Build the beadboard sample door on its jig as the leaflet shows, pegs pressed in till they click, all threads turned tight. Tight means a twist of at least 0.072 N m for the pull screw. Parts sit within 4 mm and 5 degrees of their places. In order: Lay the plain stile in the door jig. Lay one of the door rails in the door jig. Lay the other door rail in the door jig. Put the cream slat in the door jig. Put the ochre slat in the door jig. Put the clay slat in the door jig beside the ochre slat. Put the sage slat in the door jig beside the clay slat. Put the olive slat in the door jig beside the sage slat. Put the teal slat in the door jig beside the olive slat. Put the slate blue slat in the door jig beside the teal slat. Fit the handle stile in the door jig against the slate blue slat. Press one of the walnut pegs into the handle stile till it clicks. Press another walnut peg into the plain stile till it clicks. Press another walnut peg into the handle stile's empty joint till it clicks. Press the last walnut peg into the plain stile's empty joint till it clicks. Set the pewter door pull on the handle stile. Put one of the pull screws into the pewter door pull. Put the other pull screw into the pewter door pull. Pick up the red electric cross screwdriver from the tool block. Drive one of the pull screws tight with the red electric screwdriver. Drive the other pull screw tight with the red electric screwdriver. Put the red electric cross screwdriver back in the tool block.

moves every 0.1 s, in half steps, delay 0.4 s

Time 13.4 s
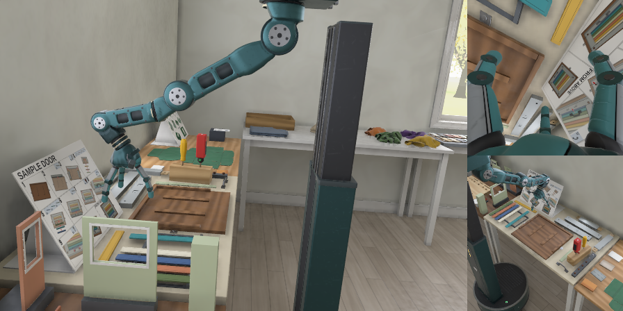C514 R418616562500600500400500507148t500416653i573542653m427542653e461533558

hold
R498498499500506500500t500506500i495497500m505497500
R495496496502514501500t500512500i490494500m510494500
R488490492502530501500i490494500m510494500
R481484489502546501500t500509500i491495500m509495500
R472468483500564500500t500506500i491495500m509495500
R467452479500578497500t500505500i491495500m509495500
R465432480501584490500t500505500i491495500m509495500
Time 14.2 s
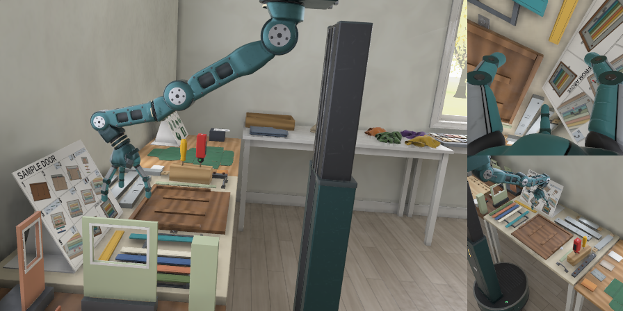C514 R418615561500600501401500514135t500424653i565538653m435538653e461532558

R466416481502584486500t500507500i491495500m509495500
R464400487503580484500t500508500i491495500m509495500
R465394491503574484500t500508500i490494500m510494500
R456392496505568491500t500508500i496498500m504498500
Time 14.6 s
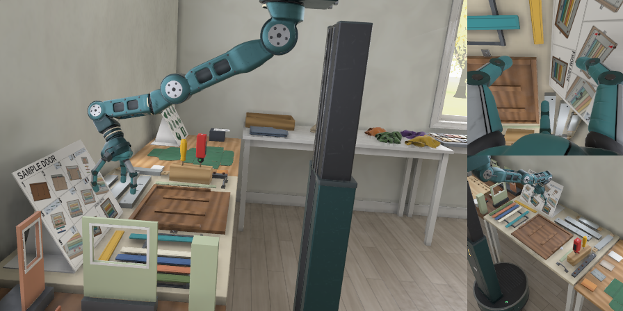C514 R412607557501600501419500558113t500433653i555532653m445532653e459528560

R448396499504562501500t500508500i496498500m504498500
R444410504505554510500t500508500i497498500m503498500
R444430507504546514500t500508500
R452454506502536515500t500506499i487492498m513492498
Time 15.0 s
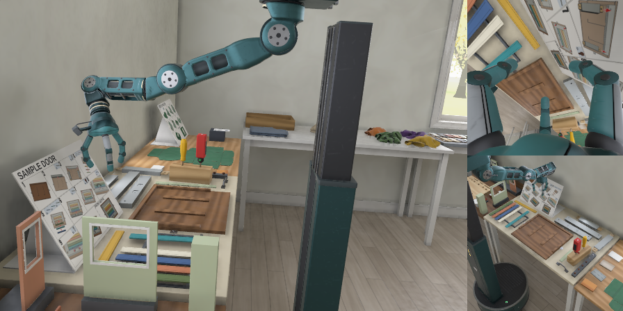C514 R404587555512599500462505592091t500442653i544526653m456526653e455521562

R463472505501524514500t500502500i499499500m501499500
R479486503501514508500t500501500
R490496502
hold
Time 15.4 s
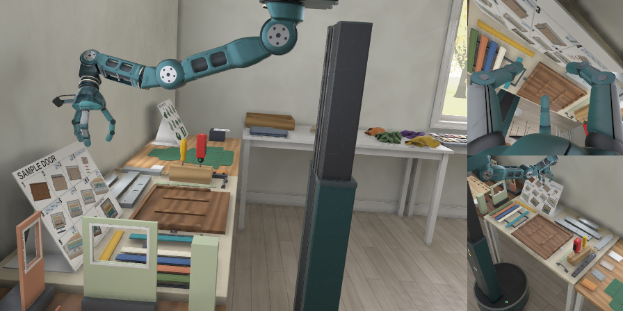C514 R392570556506600499498501600079t500451653i541524653m459524653e454517564

R500500500
hold
B500500497
B500500489
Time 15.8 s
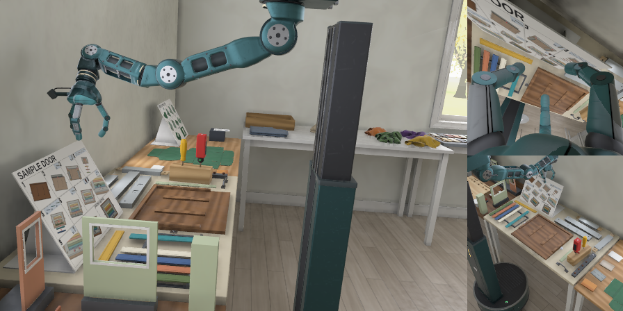C514 R388567556500600499507501600076t500453653i540523653m460523653e454517564

B500500476
R500500503 B500500463
R500500506 B500500453
B500500444
B500500435
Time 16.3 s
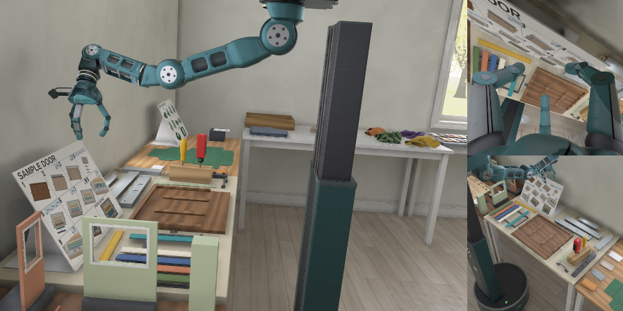C514 R388567559500600500508500600076t500453653i540523653m460523653e454517565

R502500501 B500500428
B500500423
R502500501 B500500420
B500500417
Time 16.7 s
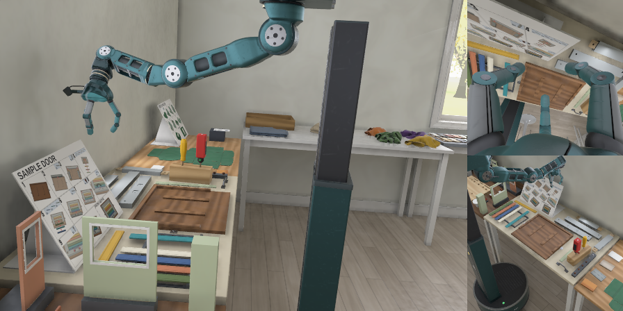C514 R391567583500600500522500597076t500453653i540523653m460523653e457517577

B500500417
B500500420
B500500424
B500500429
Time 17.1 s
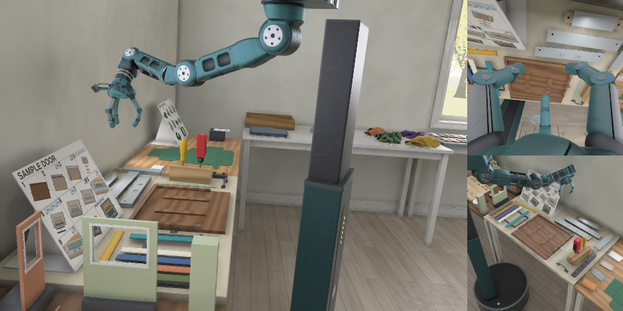C514 R403567618500600499543500590076t500453653i540523653m460523653e465517598

B500500437
B500500446
R498500499 B500500456
R497500497 B500500466
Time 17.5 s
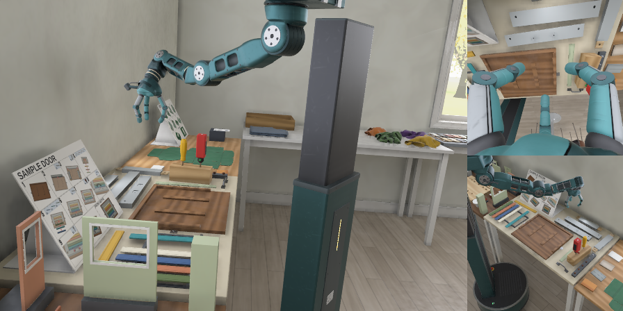C514 R422567650500600499563501578076t500453653i540523653m460523653e478517617

B500500479
B501500490
R497500497 B508500498
R497500497 B521500501
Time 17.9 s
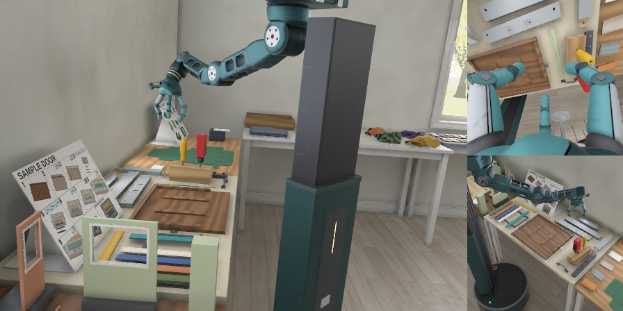C514 R438567668500600499574501568076t500453653i540523653m460523653e490517628

B538500501
B550500500
B556500500
B555500500
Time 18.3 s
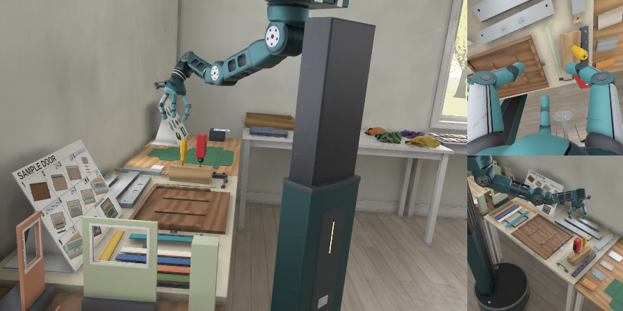C514 R440566672500600500576501566076t500453653i540523653m460523653e492517631

B547500500
B534500500
B518500500
B505500506
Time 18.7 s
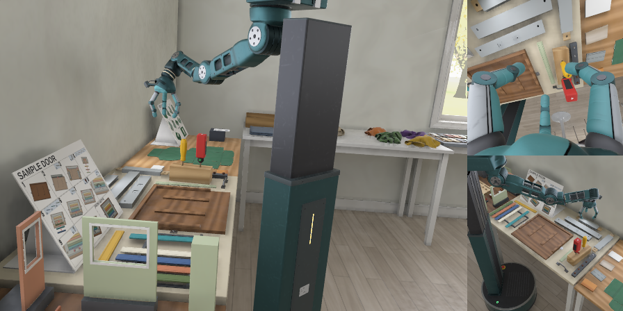C514 R426567688500600499575500566076t500453653i540523653m460523653e480518645

B499500521
R502496494 B498500540
B500500556
R490504499 B500500564
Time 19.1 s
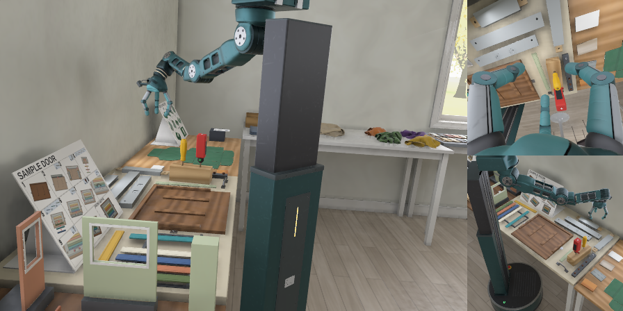C514 R417567698500600499575500566076t500453653i540523653m460523653e470517656

B500500565
R498500499 B500500559
B500500547
R506496500502500501500 B500500530
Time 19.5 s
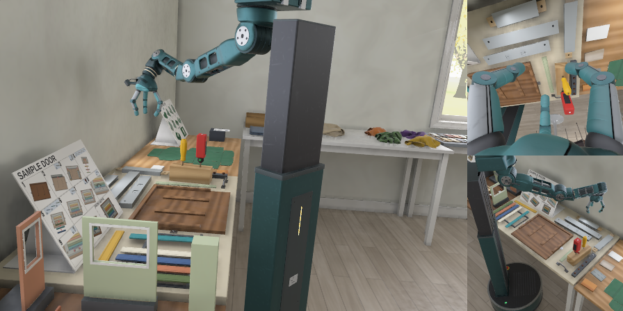C514 R405567682500600499567501574076t500453653i540523653m460523653e463518650

R505500504
R502502507
hold
hold
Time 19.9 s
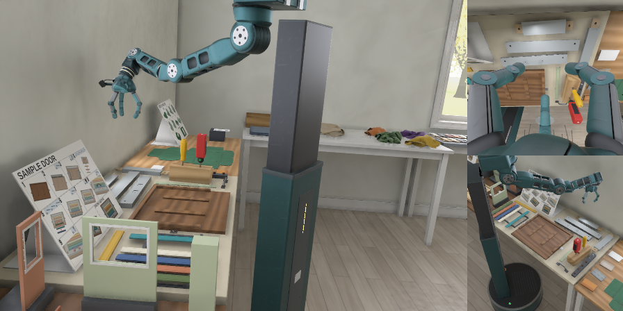C514 R389567661500600500554500584076t500453653i540523653m460523653e451518637

hold
hold
R501500498
R500506500
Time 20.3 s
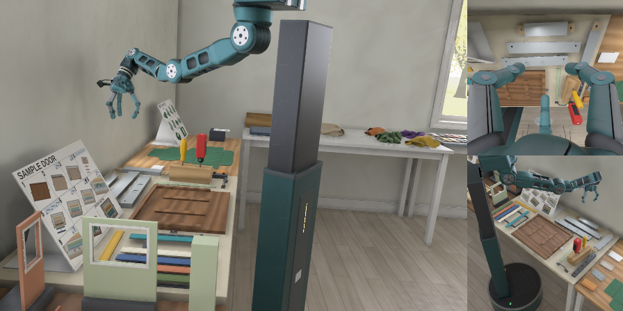C514 R389567661500600500554500584076t500453653i540523653m460523653e450518635

R499516502e500514500
R500526500e500526500
R500532500e500536500
R500538500e500540500
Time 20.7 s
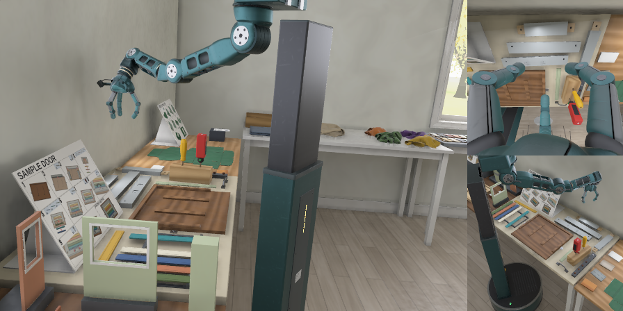C514 R389567660500600500554500584076t500453653i540523653m460523653e450518636

R500548500e500544500
R500552500e500546500
R500550500e500546500
R500548500e500546500
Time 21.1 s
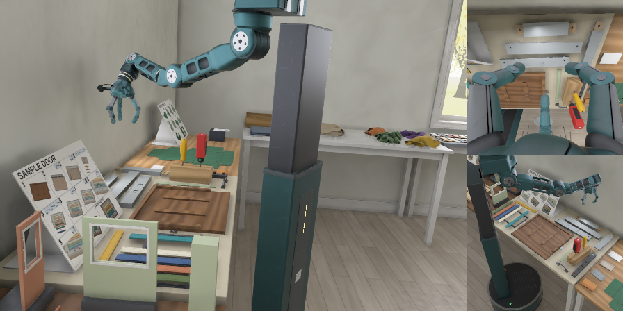C514 R389573661500600500554500584076t500453653i540523653m460523653e450522636

R500546500e500544500
R500544500e500544500
R500544500e500544500
R500544500e500546500
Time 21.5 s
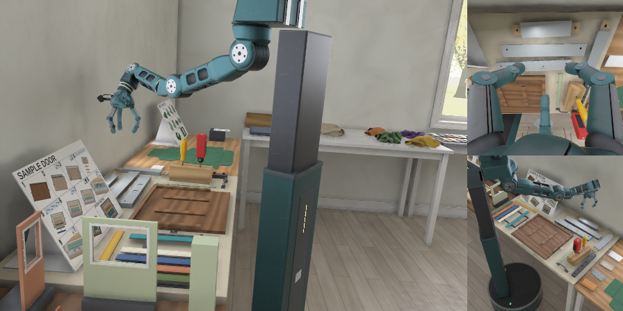C514 R389583661500600500554500584076t500453653i540523653m460523653e450532635

R500546500e500546500
R500544500e500546500
R500544500e500546500
R500544500e500546500
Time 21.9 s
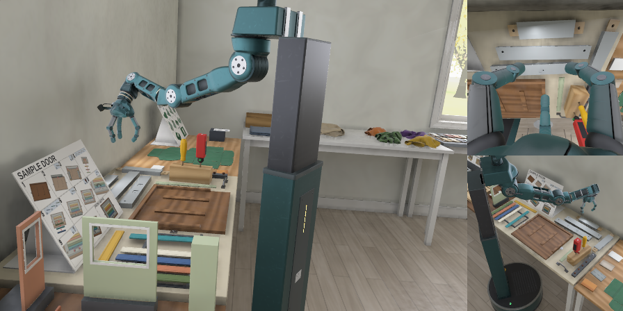C514 R389593661500600500554500584076t500453653i540523653m460523653e450541635

R501546498e500546500
R500544500e500544500
R500544500e500544500
R500544500e500544500
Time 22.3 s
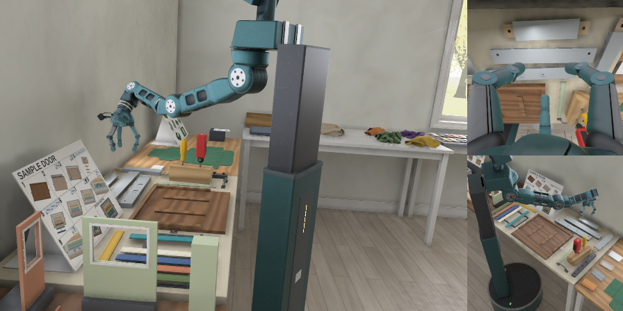C514 R389602661500600500554500584076t500453653i540523653m460523653e450551636

R500544500e500544500
R500542500e500544500
R500544500e500544500
R500542500e500544500
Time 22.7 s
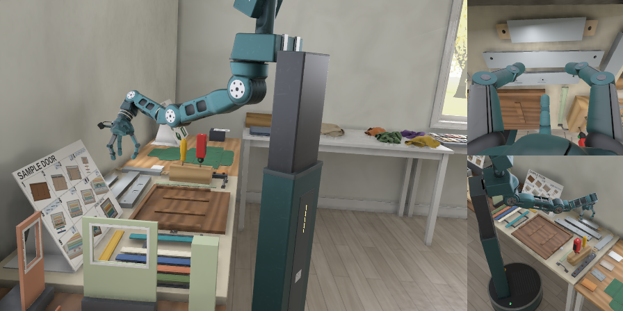C514 R389612661500600500554500584076t500453653i540523653m460523653e450560635

R500544500e500544500
R500542500e500544500
R500544500e500544500
R500542500e500544500
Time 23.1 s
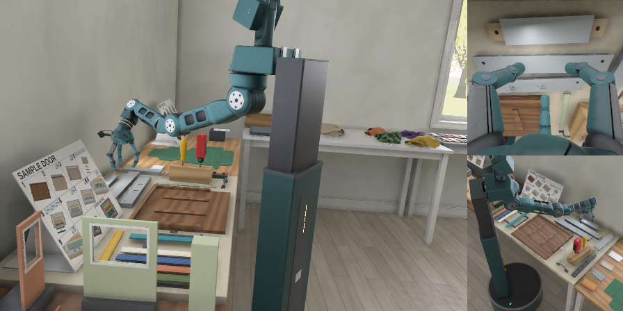C514 R389621661500600500554500584076t500453653i540523653m460523653e450569635

R500536500e500544500
R500526500e500536500
R500516500e500522500
hold
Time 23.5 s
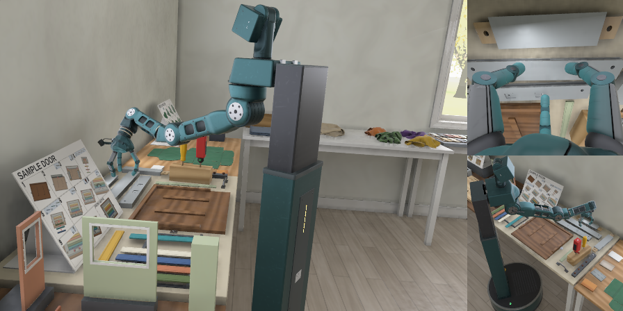C514 R389630661500600500554500584076t500453653i540523653m460523653e450578635

hold
hold
hold
R497506497
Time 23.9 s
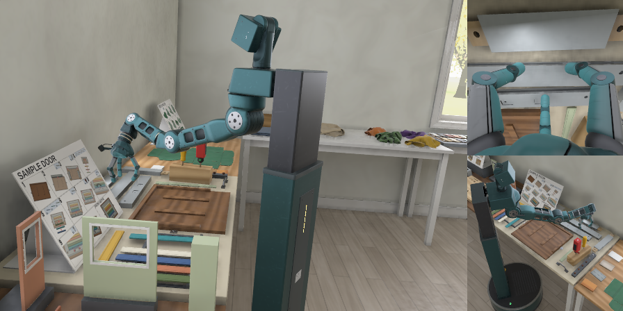C514 R389635661500600500554500584076t500453653i540523653m460523653e450586636

R494510495500498500500
R492514491
R494520492
R495524496
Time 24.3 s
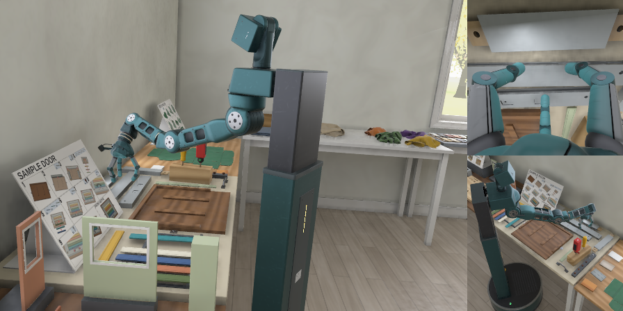C514 R389635661500600500554500584076t500453653i540523653m460523653e450586636

R498522499
R500514500
R500510500
hold
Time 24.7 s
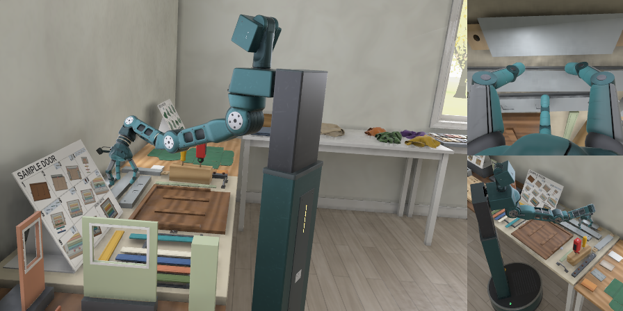C514 R387638659500600500553500585076t500453653i540523653m460523653e450586635

hold
hold
Rt500505500i495497500m504497500
hold
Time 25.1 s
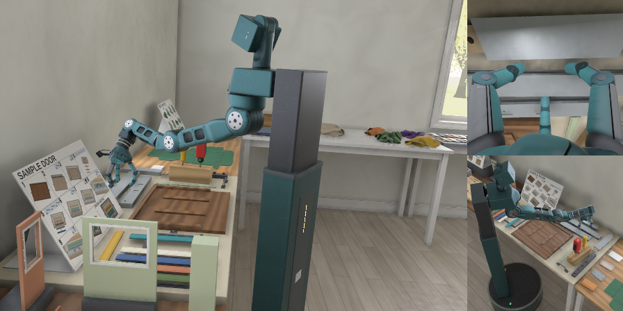C514 R387641659500600500553500585076t500453653i540523653m460523653e450586635

Rt500505500m505497500
Rt500505500i495497500m500500499
Rt500501500
Ri495497500
Ri495497500
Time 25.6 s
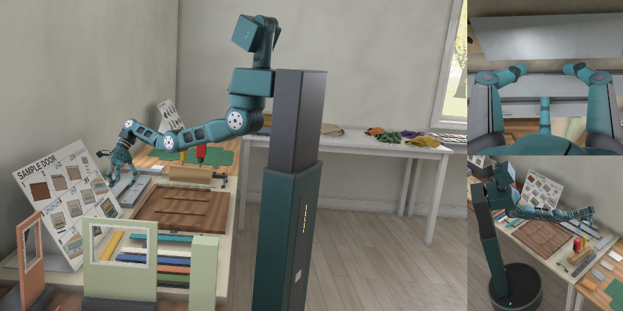C514 R387641659500600500553500585069t500457653i537521653m462522653e450586635

Ri494497499m500500501
Ri494497499m500500501
Rt500503500i496498499m503498500
Rt500507498i493496497m508496498
Rt500510498i489494496m512493497
Rt500508498i488493496m513493497
